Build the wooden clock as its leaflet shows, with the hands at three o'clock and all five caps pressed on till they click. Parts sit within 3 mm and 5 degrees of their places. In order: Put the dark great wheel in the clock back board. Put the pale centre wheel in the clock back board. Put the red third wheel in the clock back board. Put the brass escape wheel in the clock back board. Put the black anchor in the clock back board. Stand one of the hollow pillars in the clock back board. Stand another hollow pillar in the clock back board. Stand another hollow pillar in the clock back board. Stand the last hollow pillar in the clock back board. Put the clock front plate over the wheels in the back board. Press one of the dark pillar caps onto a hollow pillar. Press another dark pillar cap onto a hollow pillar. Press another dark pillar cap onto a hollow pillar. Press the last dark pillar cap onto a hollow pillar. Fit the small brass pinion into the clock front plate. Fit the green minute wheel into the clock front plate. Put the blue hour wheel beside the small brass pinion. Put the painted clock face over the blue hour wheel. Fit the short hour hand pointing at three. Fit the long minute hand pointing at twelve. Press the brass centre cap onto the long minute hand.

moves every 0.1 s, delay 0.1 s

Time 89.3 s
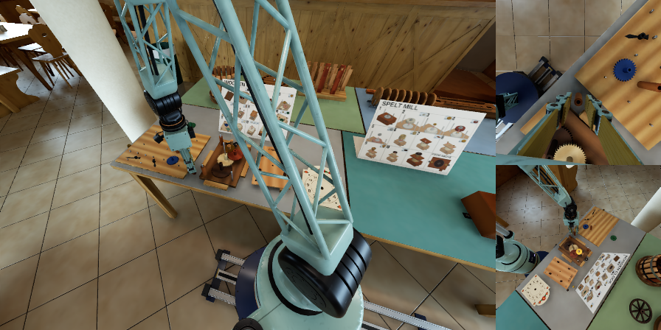C551 R434656379500600500465500594036e474469338 E470550

R500501500
hold
hold
R500500500500500500474
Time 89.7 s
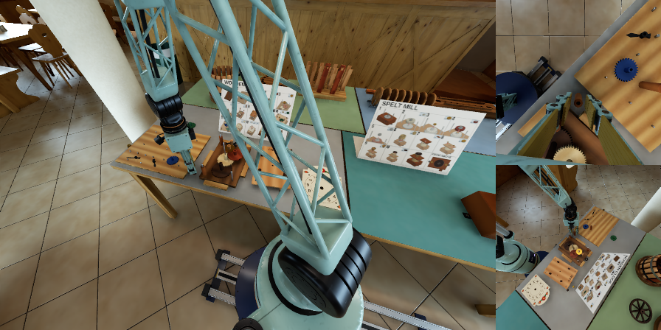C551 R434658379500600500465500594036e474469338 E470550

hold
hold
hold
hold
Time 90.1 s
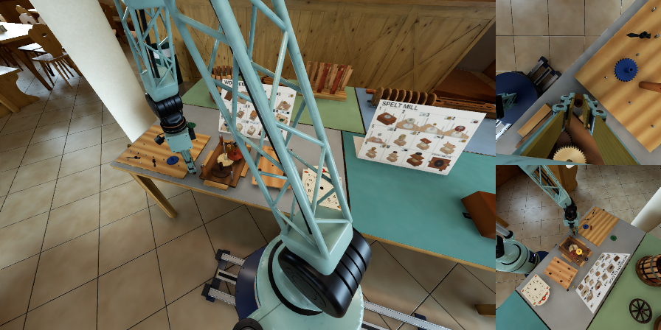C551 R434657379500600500465500594018e474469338 E470550

hold
R500499500
R500493500
R500484500
R502473499
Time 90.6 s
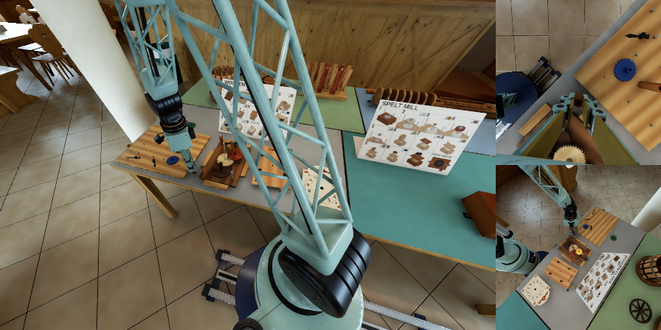C551 R434656379500600500465500594018e474469338 E470550

R504465499499501500500
R510458497499503500500
R516455495499503499500
R526458491500503499500
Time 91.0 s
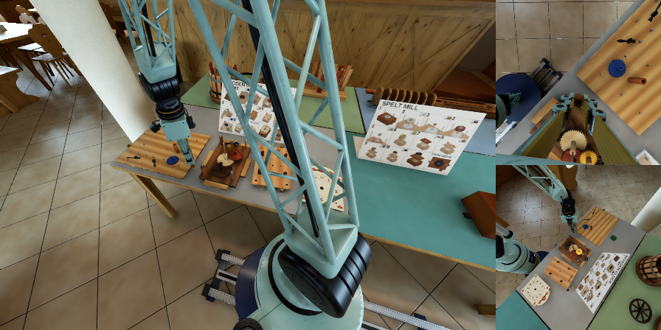C551 R436643378499600500467499594018e483461330 E470550

R536466489499503499500
R544478487499503499500
R548488486499503498500
R550498485499503498500
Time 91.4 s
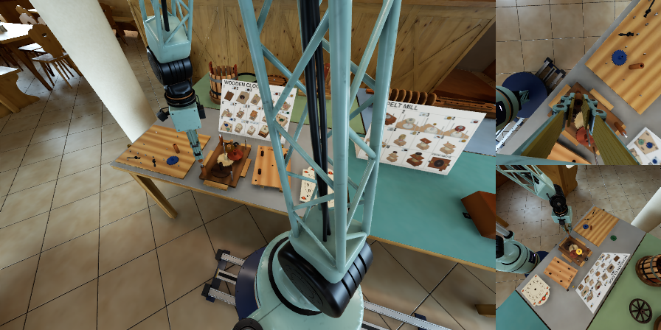C551 R452627373498600501471499596018e499451318 E470550

R551504485499503498500
R548507485499503498500
R543508486500503497500
R535508489500502497500
